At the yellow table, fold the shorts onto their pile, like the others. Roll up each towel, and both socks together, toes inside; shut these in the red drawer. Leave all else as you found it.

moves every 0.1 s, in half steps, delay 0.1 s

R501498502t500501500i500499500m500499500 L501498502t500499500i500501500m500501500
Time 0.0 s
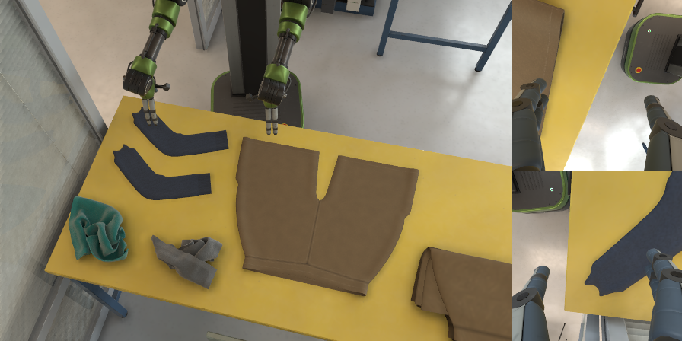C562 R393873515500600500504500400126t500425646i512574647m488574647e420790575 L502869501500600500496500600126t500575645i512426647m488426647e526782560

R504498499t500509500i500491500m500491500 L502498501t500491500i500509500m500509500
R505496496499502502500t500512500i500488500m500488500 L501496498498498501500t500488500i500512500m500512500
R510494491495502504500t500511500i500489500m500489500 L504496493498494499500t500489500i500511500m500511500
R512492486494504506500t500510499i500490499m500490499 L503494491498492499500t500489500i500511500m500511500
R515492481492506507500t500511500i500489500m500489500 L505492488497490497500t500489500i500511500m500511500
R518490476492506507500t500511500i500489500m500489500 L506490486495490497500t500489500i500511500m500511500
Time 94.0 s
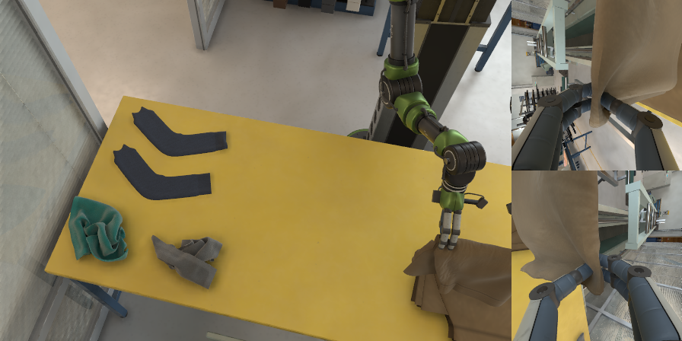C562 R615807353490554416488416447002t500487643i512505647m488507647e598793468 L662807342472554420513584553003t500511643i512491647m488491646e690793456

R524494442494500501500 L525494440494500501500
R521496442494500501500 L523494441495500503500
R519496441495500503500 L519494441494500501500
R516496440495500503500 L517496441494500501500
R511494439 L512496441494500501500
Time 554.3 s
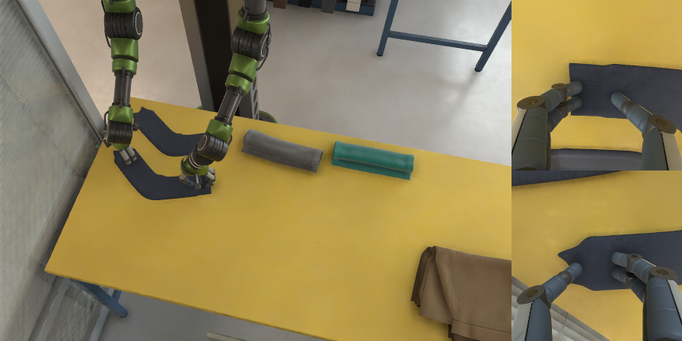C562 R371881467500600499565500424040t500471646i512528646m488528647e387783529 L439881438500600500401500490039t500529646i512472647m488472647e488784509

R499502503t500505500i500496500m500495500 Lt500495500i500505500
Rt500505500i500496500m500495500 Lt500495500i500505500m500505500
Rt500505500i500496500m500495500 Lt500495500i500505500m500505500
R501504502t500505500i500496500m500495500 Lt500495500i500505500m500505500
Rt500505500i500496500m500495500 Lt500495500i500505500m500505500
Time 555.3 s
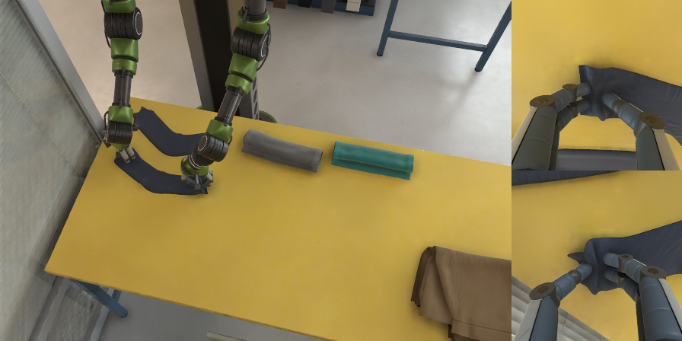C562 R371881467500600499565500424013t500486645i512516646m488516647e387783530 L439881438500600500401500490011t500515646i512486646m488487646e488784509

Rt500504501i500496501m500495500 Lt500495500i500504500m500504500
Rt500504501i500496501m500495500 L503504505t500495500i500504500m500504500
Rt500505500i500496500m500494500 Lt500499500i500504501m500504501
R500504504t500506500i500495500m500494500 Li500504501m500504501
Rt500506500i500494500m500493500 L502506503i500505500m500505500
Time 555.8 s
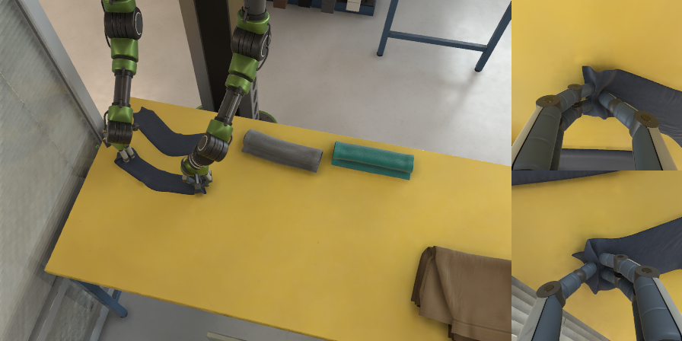C562 R371881467500600499565499424003t500491646i512512647m488512647e387783529 L439881438499600500401499490002t500511646i512491646m488492647e488784509

R500504504t500506500m500499499 Li500506500m500506500
R500504504t500501499i500493499 Li500506500m500506500
Ri500492499 Lt500498499i500501499m500501499
R499504503t500509496i500493497m500491497 L502504503t500491496i500505497m500505497
Rt500515493i500490495m500486496 Lt500484494i500509495m500510495
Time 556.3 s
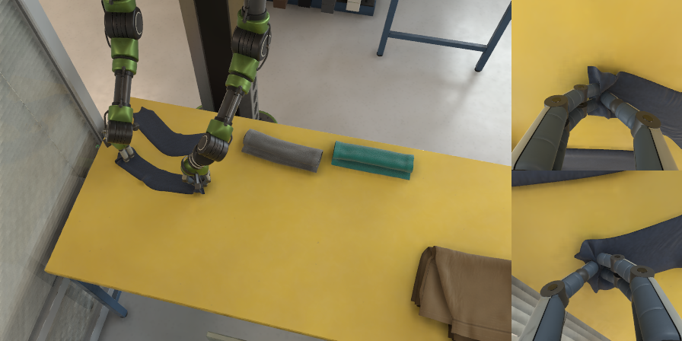C562 R371880467500600499565499424000t500493646i512508648m488512647e387783530 L439881438500600500401500490000t500513646i512496647m488497647e488784509

Rt500520490i500486493m500483494 L502504503t500481492i500512494m500513494
Ri500486493
hold
L502504503
R499504503 L502506503
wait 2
L502504503
hold
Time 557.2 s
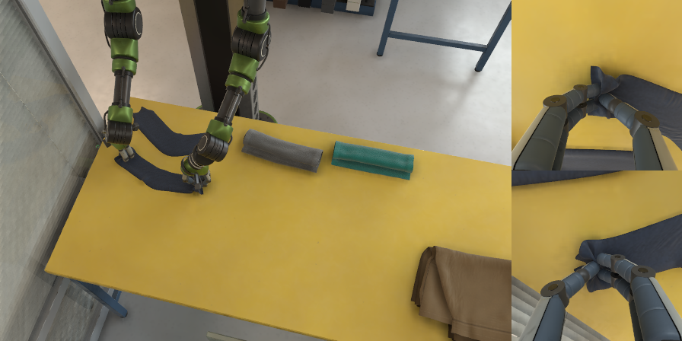C562 R371881467500600499565500424000t500495646i512509647m488508647e387783530 L439881438500600500401500490000t500511645i512497646m488497647e488784509

hold
L502506503
hold
hold
hold
L502504503
hold
hold
hold
L502506503
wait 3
R499498503 L502500503
R499494503 L502496503
R500486504 L502488503
R500478504498500501500m500487494 L502480503
R502470506 L502470506
R503466508497500502500 L503464508
R504464507496500500500 L503462508499500498500
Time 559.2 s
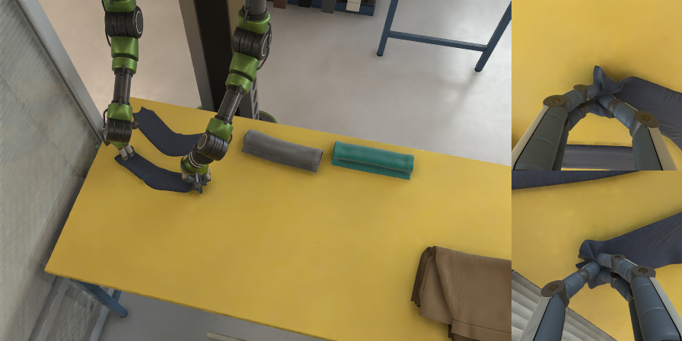C562 R371878467500600499565499424000t500495646i512509647m488507647e387784533 L439878438500600501401500490000t500510645i512497646m488497647e489785511

R504466510496500500500 L504464510
R504466510496500500500 L502468511
R503470512497500502500 L503470512
R506472517494498502500 L505472518
R509472525494498502500 L509472525
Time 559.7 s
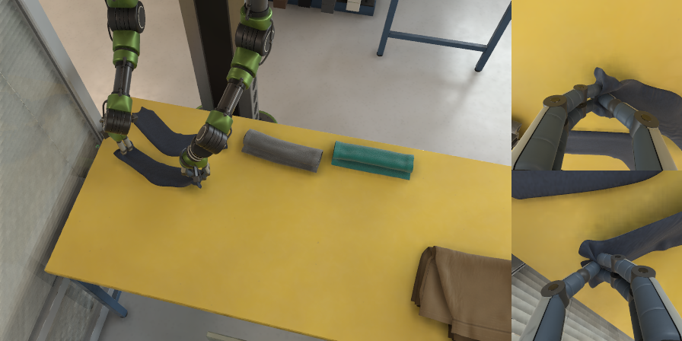C562 R371871469499600496565497424000t500495646i512509647m488507647e388785539 L440871440501600500401501490000t500510645i512497646m488497647e490786516

R511472533492498503500 L511472533500498500500
R513474539492500503500 L514474541
R514476545492500503500 L516476547
R515478550492498503500 L516478551500498500500
R516482551494498502500 L517484553
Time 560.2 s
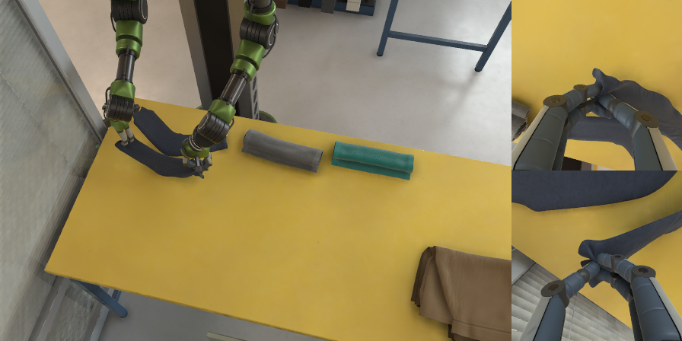C562 R373865475498600491566495425000t500495646i512509647m488507647e389787551 L442865447500600500401500489000t500510645i512497646m488497647e494787524

R516486551494498502500 L517486553
R514492548 L515492550
R513496546 L514496548500498500500
R513500544 L514502545
R513504544 L516506547
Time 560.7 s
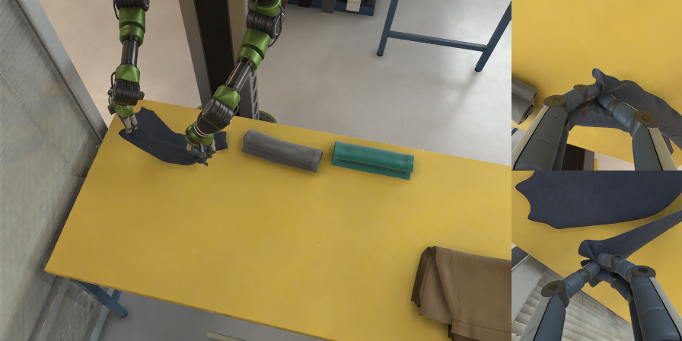C562 R376863486497599487567492426000t500495646i512509647m488507647e389786565 L445863458501600500401501488000t500510645i512497646m488497647e500786536

R513508544502498499500 L514508545
R513512544 L516512547
R513516544 L516516547
R513518544503500501500 L514518545
R513518539504500500500 L512518542
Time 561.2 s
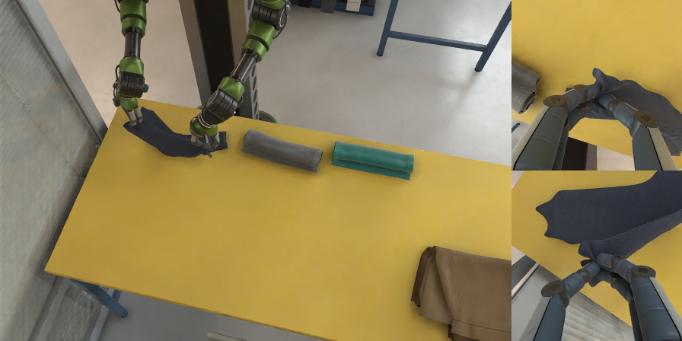C562 R379864494497599488567493426000t500495646i512509647m488507647e388785571 L448865467500600500401500488000t500510645i512497646m488497647e503786542

R510518534 L511518536
R509516525 L510516527
R506512520502500499500 L508512521
R503508512 L504508514
R502504506
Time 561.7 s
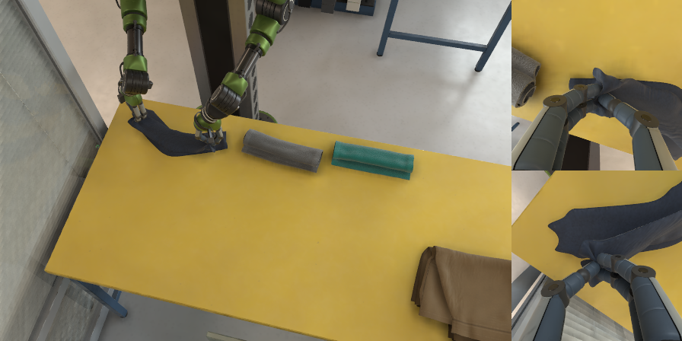C562 R381868501498599490567494426000t500495646i512509647m488507647e387784575 L450869474501600500401501488000t500510645i512497646m488497647e506784547

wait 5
L500500500
hold
hold
R499502498503500501500 L501500497
R500504496 L498504494
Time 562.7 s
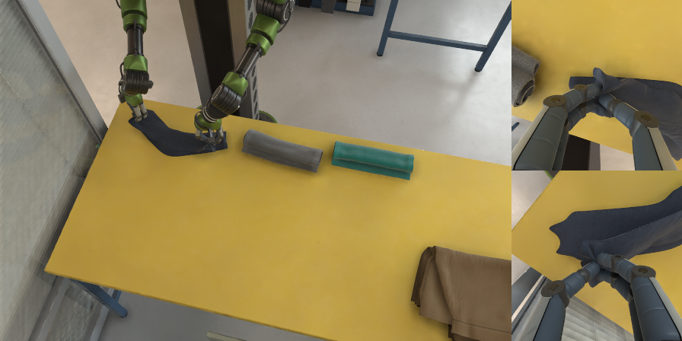C562 R381869501498599490567494426000t500495646i512509647m488507647e387784575 L450869474500600500401500488000t500510645i512497646m488497647e506784547

R499508491 L496508490498498501500
R499510487504500500500 L494510487
R499512487 L494512487
R500514486504500500500 L495514489
R501516490504498500500 L496514493
